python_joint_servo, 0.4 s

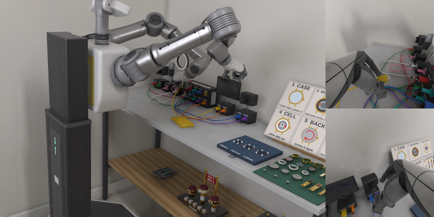R joints 126 80 -123 113 -114 47 -53, 647 -278 255, 40 42 -81, 72 -70 0, 22, tips 15 24 122, 17 78 124, 7 47 80, -11 43 71. L joints 115 14 -118 73 -71 101 23, 592 46 136, 47 34 -81, 57 -82 -1, 5, tips 17 -36 122, 19 -66 123, 7 -48 68, -11 -47 60. Torso joints 634. Base. Camera -717 -1392 655, 60 73 -32, 78 -62 6
right.servo_j([2.203, 1.391, -2.144, 1.980, -1.993, 0.829, -0.923])
right.gripper.move(0.022)
right.move_thumb(0.015, 0.024, 0.122)
right.move_index(0.017, 0.078, 0.124)
right.move_middle(0.007, 0.047, 0.080)
right.move_ring(-0.011, 0.043, 0.071)
left.servo_j([2.006, 0.245, -2.056, 1.276, -1.248, 1.768, 0.403])
left.gripper.move(0.005)
left.move_thumb(0.017, -0.036, 0.122)
left.move_index(0.019, -0.066, 0.123)
left.move_middle(0.007, -0.048, 0.068)
left.move_ring(-0.011, -0.047, 0.060)
torso.move(0.634)
base.move(0.000, 0.000, 0.000)

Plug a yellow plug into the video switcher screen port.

right.gripper.move(0.023)
right.move_thumb(0.016, 0.024, 0.122)
right.move_index(0.016, 0.079, 0.123)
right.move_middle(0.007, 0.046, 0.079)
right.move_ring(-0.011, 0.044, 0.070)
left.servo_j([2.035, 0.238, -2.051, 1.311, -1.411, 1.654, 0.222])
left.gripper.move(0.000)
left.move_thumb(0.021, -0.069, 0.104)
left.move_index(0.026, -0.034, 0.101)
left.move_ring(-0.011, -0.047, 0.061)
